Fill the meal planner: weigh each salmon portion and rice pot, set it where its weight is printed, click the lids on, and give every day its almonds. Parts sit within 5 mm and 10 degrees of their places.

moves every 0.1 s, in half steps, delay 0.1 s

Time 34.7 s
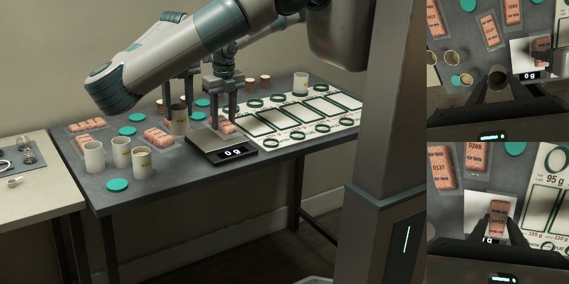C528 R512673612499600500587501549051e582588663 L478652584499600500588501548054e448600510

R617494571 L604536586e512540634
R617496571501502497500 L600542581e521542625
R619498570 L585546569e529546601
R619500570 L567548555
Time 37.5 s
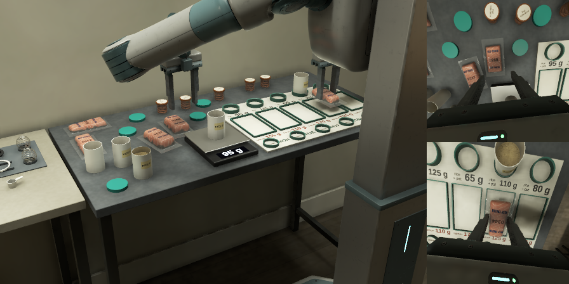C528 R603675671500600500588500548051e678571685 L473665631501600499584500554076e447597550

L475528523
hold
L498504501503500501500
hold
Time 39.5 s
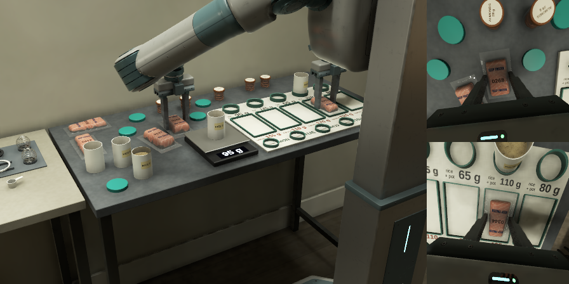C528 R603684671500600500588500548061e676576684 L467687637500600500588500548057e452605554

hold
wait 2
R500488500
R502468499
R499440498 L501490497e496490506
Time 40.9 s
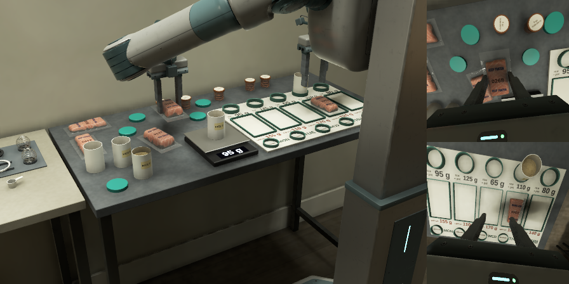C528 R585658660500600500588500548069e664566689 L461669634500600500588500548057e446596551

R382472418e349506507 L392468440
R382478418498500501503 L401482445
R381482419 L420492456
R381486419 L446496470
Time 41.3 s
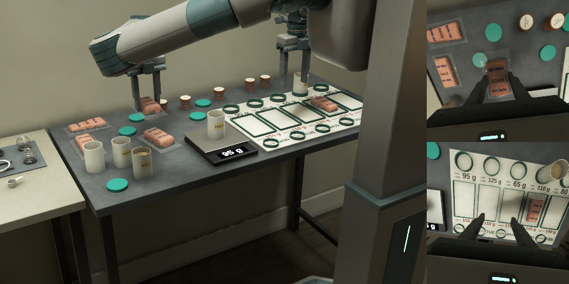C528 R563653645501600500588500548076e633567690 L442664624501600500588499548057e441588539

R381488419501500502500 L472498482
R381490419
R382492418
R382494418
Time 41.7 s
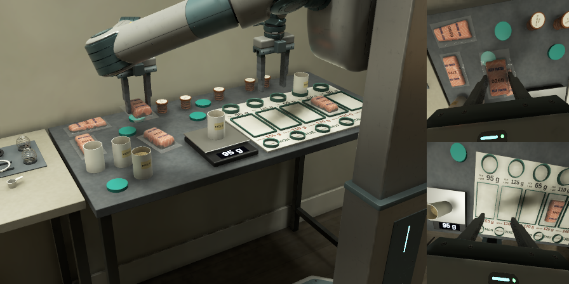C528 R546652634501600500588499548076e614569686 L438664621500600500588500548057e440588537

R382496418
R381498419
R381500419
R381500419
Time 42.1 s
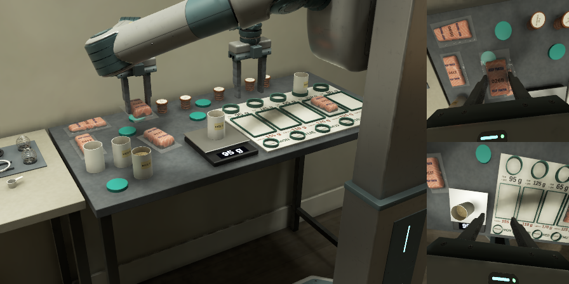C528 R523652619501600500588499547076e587572673 L438664621500600500588500548057e440588536

R383502420
R396502427
R418502441
R445500462
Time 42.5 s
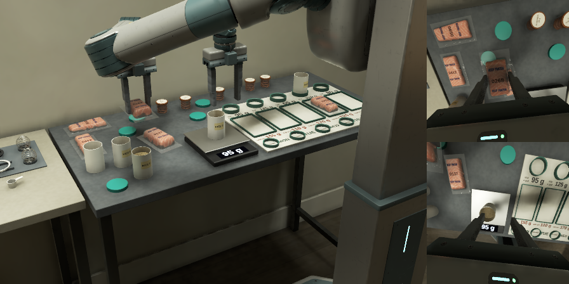C528 R507652608501600500588499547076e574573662 L438664621500600500588500548057e440588537

R471500480
hold
hold
hold
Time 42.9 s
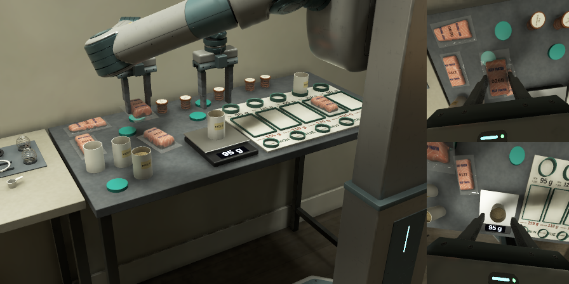C528 R502653604500600500588500547076e568573656 L439664621500600500588500548057e440588537

hold
R504512498
R504528498
R504554500
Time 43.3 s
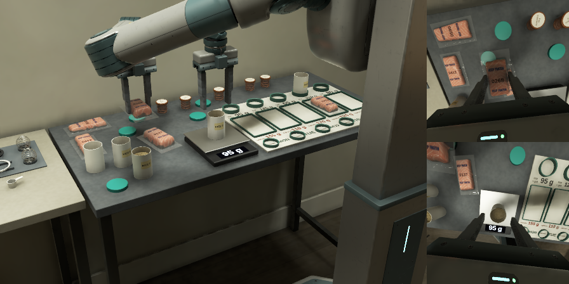C528 R501654604500600500588500548076e568574656 L438664621500600500588500548057e440588537

R503570501
R503570501
R502556499
R504534498
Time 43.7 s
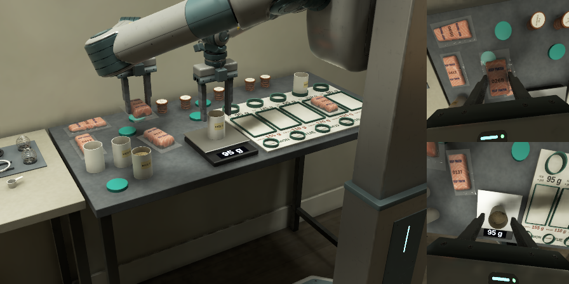C528 R501665604500600500588500547076e568580654 L438664621500600500588500548057e440588537

R504516498
hold
hold
hold
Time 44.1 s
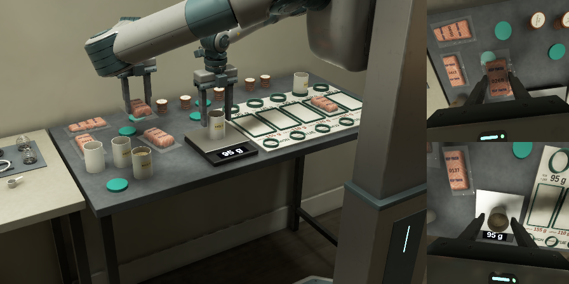C528 R502668604500600500588500548076e569582653 L438664621500600500588500548057e440588537

R502498499500500500472
hold
hold
hold
hold
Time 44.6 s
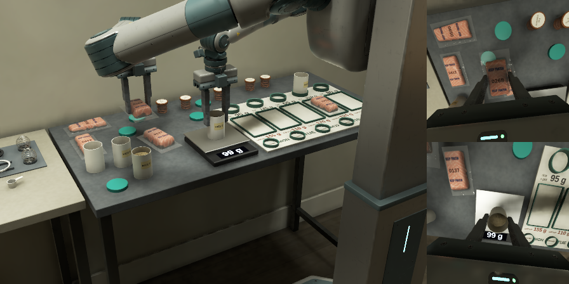C528 R501668604500600500588500548054e569582653 L438664621500600500588500548057e440588537

R504498498500500500492
R504490500 L512496497
R504474500 L530498493
R514456507 L557502485
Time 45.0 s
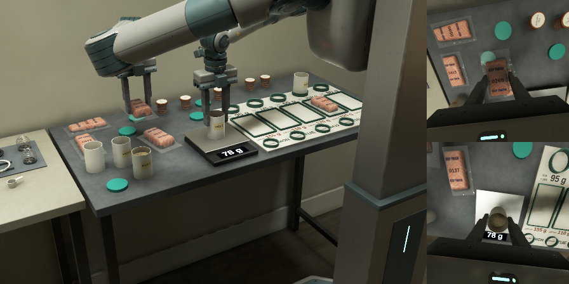C528 R502668604500600500588500548054e569582653 L439664621500600500588500548057e440588537

R534444515 L588504476
R560442529 L612506470
R586448544 L627506465e507518490
R606460552 L633508464e509522496
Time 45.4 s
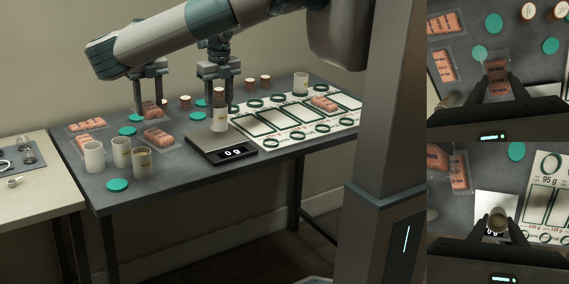C528 R505660606500600500588500548054e571577658 L450665619500600500588500548057e441589534

R616470559 L635508463499498498500e512526501
R618478560 L634510462
R621484561 L634510462
R620488559 L633510462
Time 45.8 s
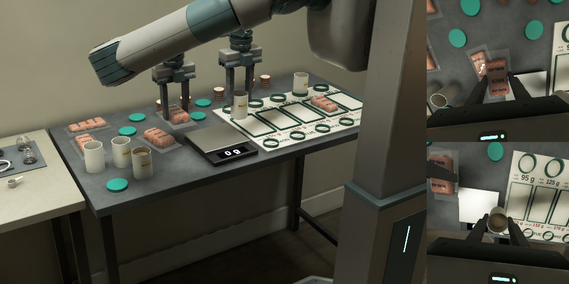C528 R525654617499600500588501548054e590572674 L474667612500600500587500549057e443595534

R618492560 L631510463
R604494553 L618506469500498500500
R584496543 L595504476
R557498527 L564502481
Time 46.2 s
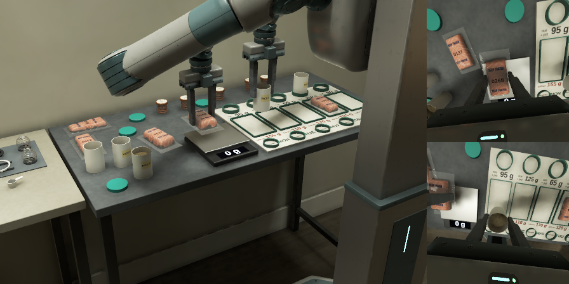C528 R543653627499600500588500548054e607571683 L495669607500600500587500549057e448603538

R531498514 L534502488
hold
hold
R504498498
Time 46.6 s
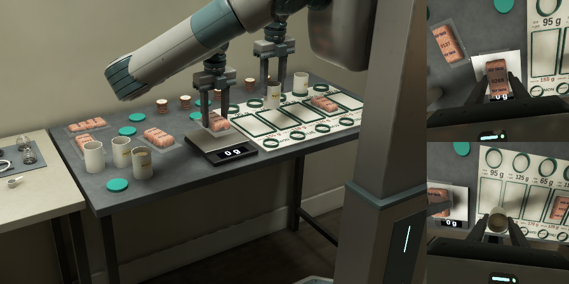C528 R548653630500600500588500548054e610570685 L501670605500600500587500550057e449605538

hold
hold
hold
R504498500
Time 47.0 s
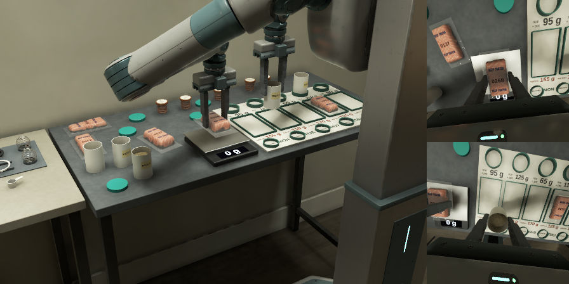C528 R548653630500600500588500548054e610570685 L501670605500600500587500550057e449605538

L503496501
hold
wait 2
R492502511 L504518498
R479508525 L505536496
